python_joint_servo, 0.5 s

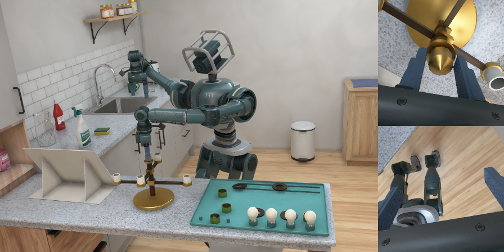R joints 154 55 -115 108 -48 107 -129, 330 -262 437, 0 0 -100, 0 -100 0, 110. L joints 96 13 -88 65 -86 96 -165, 553 57 232, -1 0 -100, 59 80 -1, 37. Torso joints 426. Base. Camera 1530 1430 920, -64 -70 -32, -72 69 -9
right.servo_j([2.685, 0.963, -2.008, 1.886, -0.841, 1.873, -2.244])
right.gripper.move(0.110)
left.servo_j([1.678, 0.228, -1.533, 1.127, -1.495, 1.676, -2.873])
left.gripper.move(0.037)
torso.move(0.426)
base.move(0.000, 0.000, 0.000)

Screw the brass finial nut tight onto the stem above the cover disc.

left.servo_j([1.678, 0.232, -1.536, 1.129, -1.488, 1.666, -2.500])
left.gripper.move(0.039)
